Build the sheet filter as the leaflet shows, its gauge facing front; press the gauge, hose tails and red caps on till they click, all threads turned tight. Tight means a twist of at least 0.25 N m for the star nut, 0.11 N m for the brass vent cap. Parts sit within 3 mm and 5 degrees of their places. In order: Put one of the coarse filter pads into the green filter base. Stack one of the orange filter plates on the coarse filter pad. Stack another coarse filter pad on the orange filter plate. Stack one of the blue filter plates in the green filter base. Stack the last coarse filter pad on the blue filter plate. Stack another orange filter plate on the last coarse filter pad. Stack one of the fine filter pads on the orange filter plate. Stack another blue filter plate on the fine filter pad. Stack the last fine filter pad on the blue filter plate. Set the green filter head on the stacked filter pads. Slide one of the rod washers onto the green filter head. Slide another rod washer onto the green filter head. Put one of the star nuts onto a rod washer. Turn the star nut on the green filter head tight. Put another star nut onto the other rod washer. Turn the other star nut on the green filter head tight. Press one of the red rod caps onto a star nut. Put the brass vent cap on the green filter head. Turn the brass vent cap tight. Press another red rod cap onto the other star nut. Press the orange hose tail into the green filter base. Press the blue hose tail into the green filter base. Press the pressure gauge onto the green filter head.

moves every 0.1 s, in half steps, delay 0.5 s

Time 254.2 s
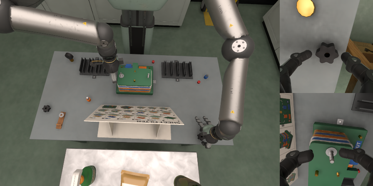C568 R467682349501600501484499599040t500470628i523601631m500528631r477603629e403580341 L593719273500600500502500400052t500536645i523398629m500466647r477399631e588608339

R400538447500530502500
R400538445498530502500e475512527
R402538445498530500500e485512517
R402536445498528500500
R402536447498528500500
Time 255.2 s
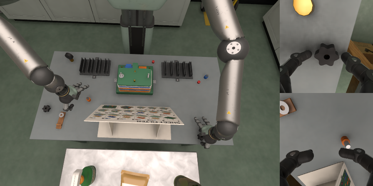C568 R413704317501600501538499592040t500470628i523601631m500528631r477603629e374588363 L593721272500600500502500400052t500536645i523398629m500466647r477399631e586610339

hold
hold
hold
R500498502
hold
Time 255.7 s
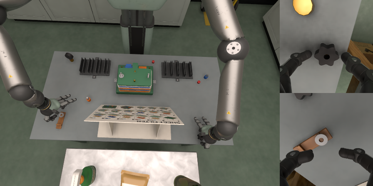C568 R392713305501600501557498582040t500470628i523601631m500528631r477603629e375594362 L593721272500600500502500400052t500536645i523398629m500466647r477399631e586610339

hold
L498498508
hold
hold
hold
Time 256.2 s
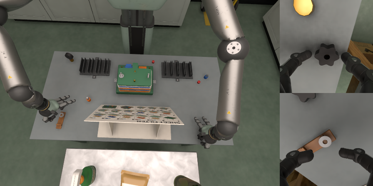C568 R391713304500600501558499581040t500470628i523601631m500528631r477603629e376595361 L593721272500600500502500400052t500536645i523398629m500466647r477399631e586610339

R502512502i500502498
R502526502t500503500i500501499m500496499r500498502
R502530502t500502500i500502498m500499500r500500501
R500526500t500502500i500502498m500497499r500499501
R502526502i500503497m500501500r500500499
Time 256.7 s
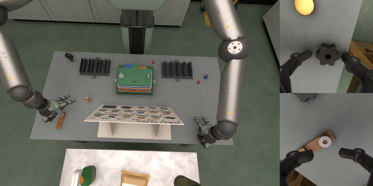C568 R391713304500600501558499581040t500470628i523601631m500528631r477603629e376595361 L593721273500600500502500400052t500536645i523398629m500466647r477399631e586610339

R502522502
R502512504m500501501r500503497
Rr500502498
R500498502
hold
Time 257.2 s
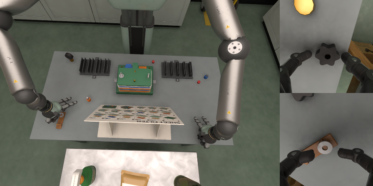C568 R391721304500600501558499581036t500472628i523600632m500526630r477601630e378599360 L593721273500600500502500400052t500536645i523398629m500466647r477399631e586610339

Rt500501501i500503498m500498500r500504496
Rt500505501m500495500
Rt500508500m500491500
Rt500511500m500489500
Rt500500499i500499500m500498499r500504496
Rt500497500i500501500m500499500r500505496
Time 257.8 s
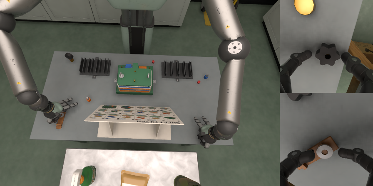C568 R392723304500600501558499581037t500472629i523600631m500527631r477598633e379601359 L593721273500600500502500400052t500536645i523398629m500466647r477399631e586610339

Rt500497499i500500501m500497499r500504496
Rt500501499i500498502m500493498r500501499
Rt500503498i500494505r500497503
Rt500504500i500500499m500499500r500504496
Rt500502500i500504496m500499500r500505495
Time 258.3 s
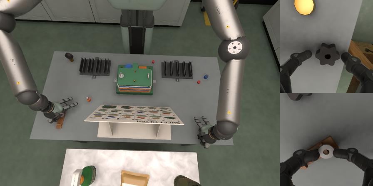C568 R392723304500600501558499581022t500479629i523601630m500519631r477598633e379601359 L593721273500600500502500400052t500536645i523398629m500466647r477399631e586610339

Rt500504499i500504496m500496498r500502498
Ri500499500m500495498r500494505
Ri500497502m500494498r500494505
Ri500498502r500494505
Ri500499500r500493505
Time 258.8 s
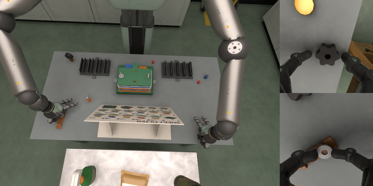C568 R392723304500600501558499581020t500478629i523596635m500516630r477598633e379601359 L593721273500600500502500400052t500536645i523398629m500466647r477399631e586610339

Ri500501499r500493504
R502496504
R504478508t500504498i500495503r500495503e498484498
R512458514r500494503
R533450537500498500500
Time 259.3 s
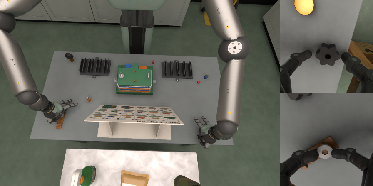C568 R392723304500600501558499581020t500478629i523591638m500515630r477594636e379601359 L593721273500600500502500400052t500536645i523398629m500466647r477399631e586610339

R552450562i500496502r500496502
R565446578500498500500
R573444584500496500500i500497501m500494497
R573448584i500497501
R571448582502498498500e487476516
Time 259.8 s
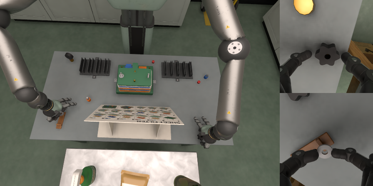C568 R394717306500600501558499581019t500478629i523587640m500515631r477585641e377597360 L593721273500600500502500400052t500536645i523398629m500466647r477399631e586610339

R571448580502496498500
R575448581
R579446581500496500500
R581450575
R592454563502498500500
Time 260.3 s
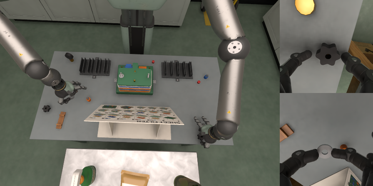C568 R412703328500600500556500583019t500478629i523582643m500515631r477582643e368590371 L593721273500600500502500400052t500536645i523398629m500466647r477399631e586610339

R604458548502496500500e567480416
R613464530502496500500
R617472516502496500500
R620476508e621472408
R618476502500498500500e631456419
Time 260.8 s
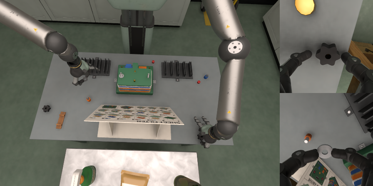C568 R432689349500600500553500584019t500478629i523582643m500515631r477582643e368586371 L593721273500600500502500400052t500536645i523398629m500466647r477399631e587610339

R618478500500496500500e628470438
R620478500e618486452
R618478500500498498500e623472468
R618478498500496498500e625462480
R618480498e614480488
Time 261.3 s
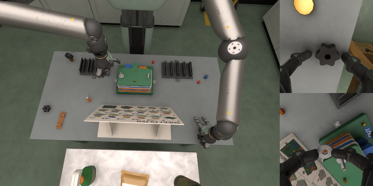C568 R463681355500600501551500586019t500478629i523582643m500515631r477582643e394580346 L593721273500600500502500400052t500536645i523398629m500466647r477399631e586610339

R614484500500496498500e606496496
R600500501
R578520499500498500500
R542534501
R510538502498498498500
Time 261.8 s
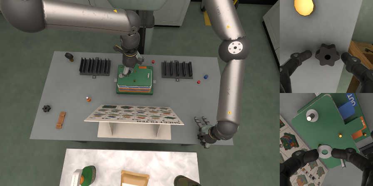C568 R495675354500600501548500588019t500478629i523582643m500515631r477582643e430571335 L593721273500600500502500400052t500536645i523398629m500466647r477399631e586610339

R496524500
hold
hold
R498498504
hold
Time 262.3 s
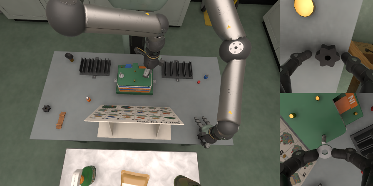C568 R517679354499600501546500589019t500478629i523582643m500515631r477582643e454574335 L593721273500600500502500400052t500536645i523398629m500466647r477399631e587610339

R496504502502500500500
R494510502504500500500
R494512502504500500500
R496510502
R498510502
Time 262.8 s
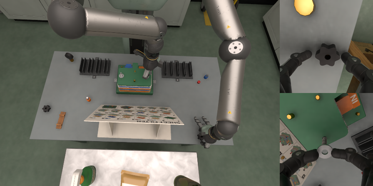C568 R516681354500600500546500589019t500478629i523582643m500515631r477582643e454576334 L593721273500600500502500400052t500536645i523398629m500466647r477399631e587610339

R500510502
R500506502
hold
hold
R498514504
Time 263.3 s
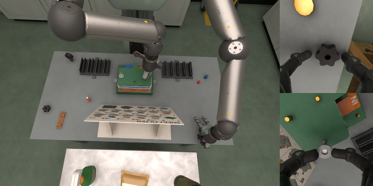C568 R516684354500600503546498589019t500478629i523582643m500515631r477582643e453578334 L593721273500600500502500400052t500536645i523398629m500466647r477399631e586610339

R498528502
R498532502
R498526502
hold
R498502502
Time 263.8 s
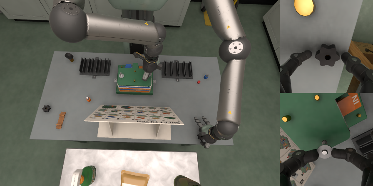C568 R516686354500600503545498589019t500478629i523582643m500515631r477582643e453580334 L593721273500600500502500400052t500536645i523398629m500466647r477399631e587610339

R498500502
hold
Rt500503499m500495497 Lt500498500m500502500r500498498
Rt500501500m500498499 Lt500495500m500505500
Rt500499500m500501500 Lt500491500m500509500
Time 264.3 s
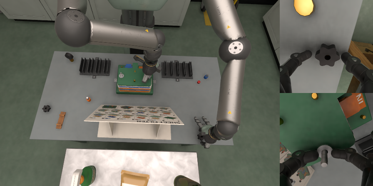C568 R516692354500600503545497589019t500478629i523582643m500515631r477582643e455584334 L593721273500600500502500400052t500536645i523398629m500466647r477399631e587610339

Lt500489500m500511500
Rt500499500m500502500 Lt500496499i500501501m500506499r500498498
Rt500497500i500508496m500505500r500508496 Lt500490497i500504503m500514496r500501500
Rt500494500i500512493m500508500r500514492 Lt500486495i500506505m500521492r500504503
Rt500491500i500513492m500511500r500515490 Lt500484495i500506505m500522492r500506504
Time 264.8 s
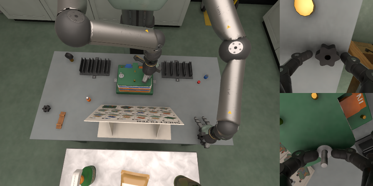C568 R516693354500600503545498589019t500478629i523582643m500515631r477582643e455584334 L593721273500600500502500400047t500534645i523398629m500469647r477400631e587610339

Rt500494500i500512492r500511492 Li500506505r500505504
Rt500497500i500509493 Li500506505r500503502
Ri500507494 Li500507505
Rr500504496 Li500507505r500501500
Ri500504496r500504497 Li500504503r500503502
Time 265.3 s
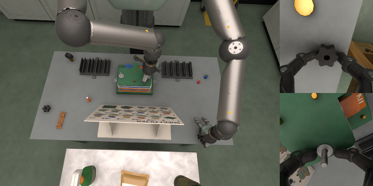C568 R516693354500600503545498589029t500475629i523590639m500521631r477592638e455584334 L593721273500600500502500400032t500527644i523402633m500476646r477405636e587610339

Ri500504496 Li500504502r500505503
Rr500504496 Li500501500r500505503
Rr500502498
Li500503502
Ri500504496 Li500506503r500502501
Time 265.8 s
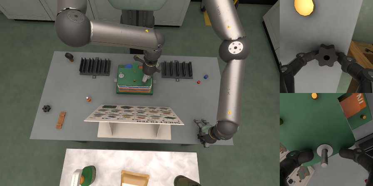C568 R516693354500600503545498589040t500470629i523598633m500528631r477599632e455584334 L593721273500600500502500400032t500526644i523411640m500476646r477411640e586610339

hold
Li500503501r500502501
Li500503501r500502501
Ri500504496 Li500503501
L496494506
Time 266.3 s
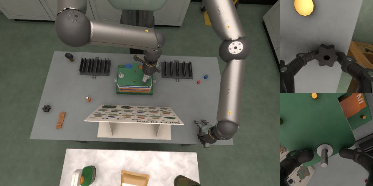C568 R516693354500600503545498589040t500470629i523598633m500528631r477603629e455584334 L593721273500600500502500400032t500526644i523414641m500476646r477416643e587610339

hold
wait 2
R498470502t500497500i500504496m500503500e496474500 L494478512500496500500
R492442502t500494503m500506503 L491460524500490500500
R470434505 L482452551500472500500
R444444510t500496502m500504502 L469458579500454500500
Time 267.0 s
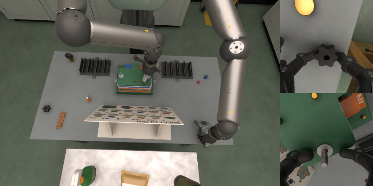C568 R516693354500600503545498589040t500470629i523597634m500528631r477603629e455584334 L593721273500600500502500400032t500526644i523421644m500476646r477418644e587610339

R414468511 L459456593500442500500
R388492510i500504497 L454456604500436500500
R374506508e388494508 L452458608500434500500e564488548
R374508508e387492518 L452460610502432500500e550490544
R378506508498500500500i500504496 L454458610502432502500e541494541
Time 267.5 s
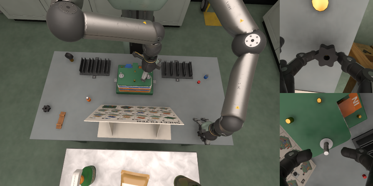C568 R514683354500600502546498589049t500466631i523597634m500533633r477603629e451577334 L591715278500600500513500401032t500526644i523421645m500476646r477418644e599603343

R380508506 L456460612502432502500e533494535
R380510502i500504497 L454460612502432502500e525492527
R378510496 L452460608502432500500e517482515
R380512492 L450458604502432500500e506464500
R380514488e379530590 L443458602502430500500e493456484
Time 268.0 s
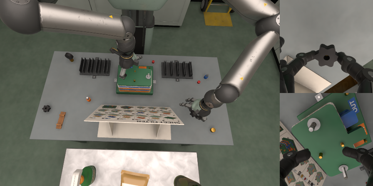C568 R485680356500600503545498589052t500465632i523599632m500534633r477603629e423573335 L579703305501600498566498425032t500526644i523421645m500476646r477418644e619599358

R379514486e389538600 L435460588502430500500e475464463
R379514486e406524603 L422460573502428500500e454474442
R383514484e422524605 L406462553502426502500e421460419
R393512486e437530598 L395464534502428502500e391442410
R412510491498500502500e459522575 L391464518502430500500e373438414
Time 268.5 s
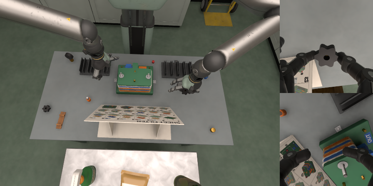C568 R453683354501600502545498589052t500465632i523602629m500534633r477603629e389573350 L566692334500600498598500480032t500526644i523421645m500476646r477418644e626594364

R434506492 L388466512502432500500e372450430
R466502495 L400470507502440502500e388468454
R490500500 L418476507502450502500
L444490504500464502500
L464504503500476502500
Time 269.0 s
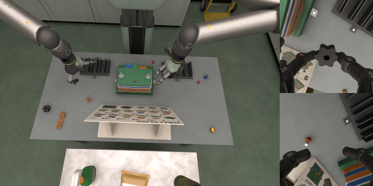C568 R422687350501600502545498589052t500465632i523603629m500534633r477603629e363582379 L542682351499600499589501545032t500526644i523421645m500476646r477418644e610582348

L482506503
hold
hold
hold
hold
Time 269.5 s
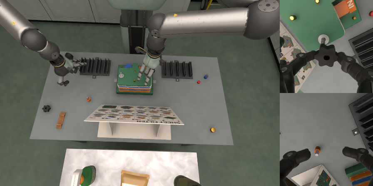C568 R412688348500600501545499589052t500465632i523603629m500534633r477603629e359584387 L517675352500600500556500583032t500526644i523421645m500476646r477418644e582575335

hold
R504498502 L504500500
R506496500 L506502498
hold
R504498502
hold
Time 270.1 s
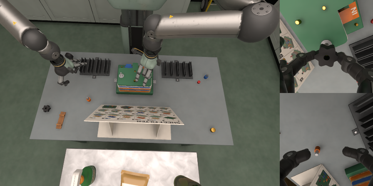C568 R412688348500600501545499589052t500465632i523603629m500534633r477603629e359584387 L514676352499600500552500586032t500526644i523421645m500476646r477418644e579576334

hold
L504502502498498500500
L506506502498498502500
L506508502498500502500
L504508500
L502508502
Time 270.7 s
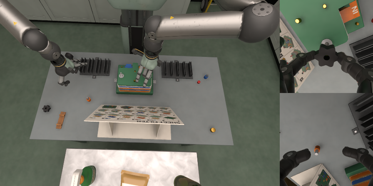C568 R413688348500600501546499589052t500465632i523603629m500534633r477603629e359584386 L515677352499600500552500586032t500526644i523421645m500476646r477418644e580576334

L502508504
L502508502
L502506502
L502504502
hold
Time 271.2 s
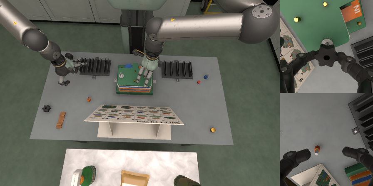C568 R413688348500600501545499589052t500465632i523603629m500534633r477603629e359584386 L516679351498600499551502586032t500526644i523421645m500476646r477418644e581578334

hold
hold
L502510502
L502524502
L502526502
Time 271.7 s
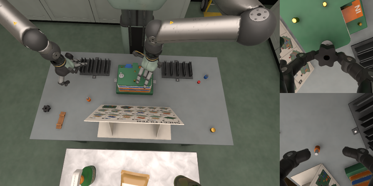C568 R413688348500600501546499589052t500465632i523603629m500534633r477603629e359584386 L515681351498600499551502586032t500526644i523421645m500476646r477418644e581579334

L502520502
L502510504
hold
hold
hold
hold
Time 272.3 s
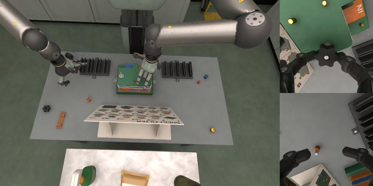C568 R413688348500600501546499589052t500465632i523603629m500534633r477603629e359584386 L516685351498600499551502586032t500526644i523421645m500476646r477418644e580583333

L502498502500546500500e496492500
L502498502500592500500
L502500502500608500500e494484500
L502498502500608500500
L502498504500608500500e492486500
L500500504500610500500
